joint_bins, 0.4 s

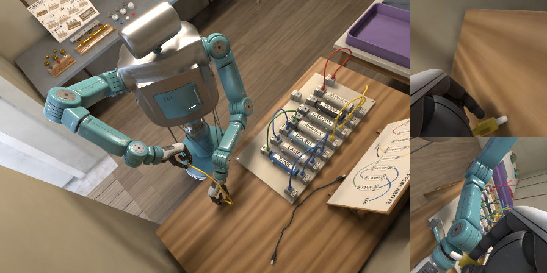R joints 138 19 -143 99 9 35 54, 472 -29 310, 40 25 -88, -53 85 0, 2, tips 17 35 124, 17 59 125, 6 45 63. L joints 37 8 -42 79 19 -53 -34, 575 46 33, 45 23 -87, -44 90 1, 18, tips 15 -24 124, 15 -70 126, 6 -43 74. Torso joints 360. Base. Camera 861 110 1147, -50 -4 -87, 26 94 -20

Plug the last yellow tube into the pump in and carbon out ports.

128 128 128 128 128 128 128 0 128 128 128 128 128 128 128 128 128 128 128 128 127 129 129 127 40 128 126 128 128 131 127 128 128 128 128 128 128 128
